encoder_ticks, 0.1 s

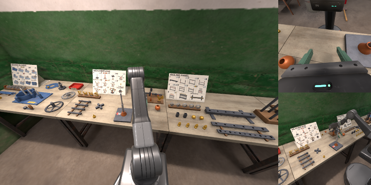R joints -15 67 56 1 104 0, 546 62 81, -72 -18 -67, -25 97 1, 82. Torso joints 421. Base. Head 7 38. Camera -81 12 736, 79 10 -61, 12 -99 0
1882,2815,2687,2056,3234,2049,82,421,0,0,2048,2129,2475

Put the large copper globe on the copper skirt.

1870,2816,2712,1931,3199,1917,82,421,0,0,2048,2128,2475
